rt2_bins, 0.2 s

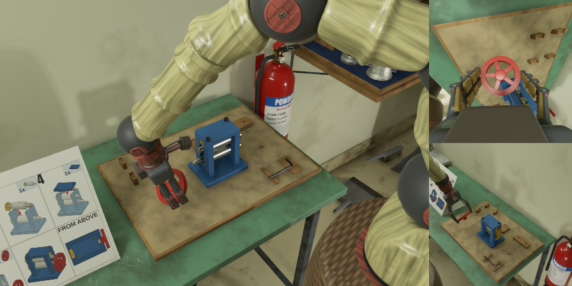R 574 143 109, 18 -34 -92, 93 -25 28, 95. Base. Camera -43 548 880, 56 -51 -65, -69 -73 -2

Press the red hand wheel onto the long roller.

0 142 112 128 76 118 113 89 128 128 128
